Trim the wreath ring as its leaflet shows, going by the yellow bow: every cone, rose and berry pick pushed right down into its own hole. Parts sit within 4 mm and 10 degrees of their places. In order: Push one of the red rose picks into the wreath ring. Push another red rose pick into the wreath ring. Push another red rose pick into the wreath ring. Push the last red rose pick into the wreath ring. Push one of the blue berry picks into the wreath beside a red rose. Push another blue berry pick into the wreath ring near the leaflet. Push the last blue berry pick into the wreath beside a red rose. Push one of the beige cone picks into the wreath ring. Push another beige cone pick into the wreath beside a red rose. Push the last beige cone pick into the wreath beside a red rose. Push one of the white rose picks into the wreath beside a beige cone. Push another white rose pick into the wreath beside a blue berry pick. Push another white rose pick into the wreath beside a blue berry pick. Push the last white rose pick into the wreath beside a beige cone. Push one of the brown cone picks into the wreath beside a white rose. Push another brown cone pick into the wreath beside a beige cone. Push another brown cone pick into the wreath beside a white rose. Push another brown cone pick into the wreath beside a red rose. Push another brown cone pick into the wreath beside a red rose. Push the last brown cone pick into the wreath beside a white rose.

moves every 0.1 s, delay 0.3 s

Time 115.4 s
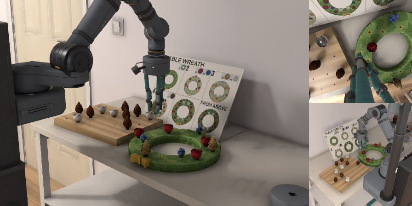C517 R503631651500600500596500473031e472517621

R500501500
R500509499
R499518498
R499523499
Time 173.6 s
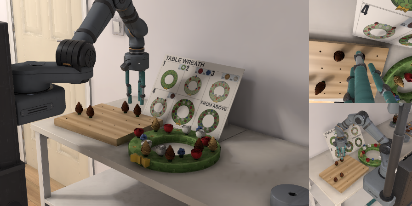C517 R483637695500600500598500518046e463527653

R500516500500500500481e502512502
R500509500
R500504500
hold
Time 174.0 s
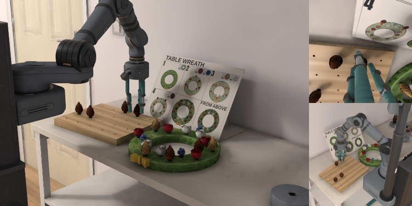C517 R483646695500600500598500518046e465532656

hold
hold
hold
R500500500500500500494
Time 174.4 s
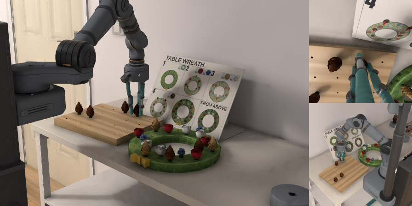C517 R483648695500600500598500518032e465535656

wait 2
R500490500
R500478500
R502465498
R505458495
R514459485
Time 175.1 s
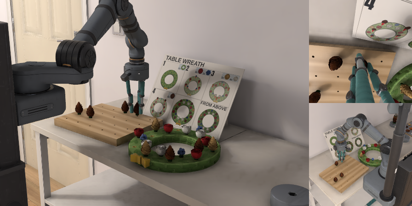C517 R483645696500600500598500518032e465534655

R524467474
R534480466
R539492461
R540499460
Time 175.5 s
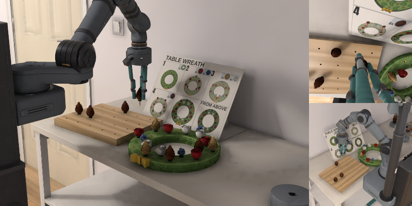C517 R487628691500600501598500518032e464524648

R539501460
R540501460
R540500460
R540500461
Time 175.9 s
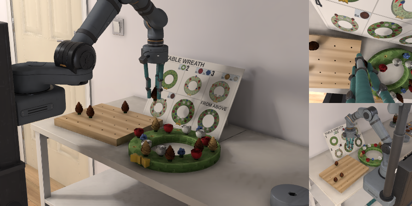C517 R504625675500600500598500518031e471521637

R539500460
R539500461e520511477
R539500460
R539501460
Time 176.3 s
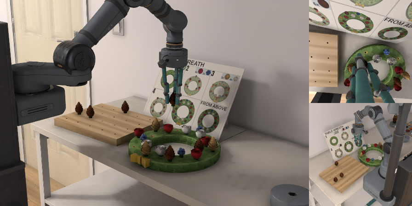C517 R522625658499600500598501518031e480523627

R539501461
R539501462
R537502463
R530504470
